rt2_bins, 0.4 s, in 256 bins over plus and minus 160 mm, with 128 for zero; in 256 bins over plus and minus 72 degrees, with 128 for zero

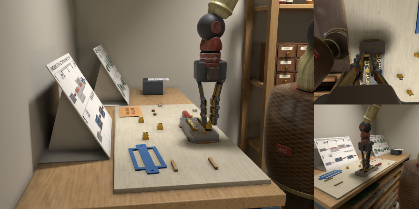R 437 -99 917, 0 0 -100, 92 -39 0, 14. Base. Camera 1088 714 1197, -48 -85 -22, -87 50 -1

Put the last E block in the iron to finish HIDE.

0 128 128 120 128 128 128 236 128 128 128
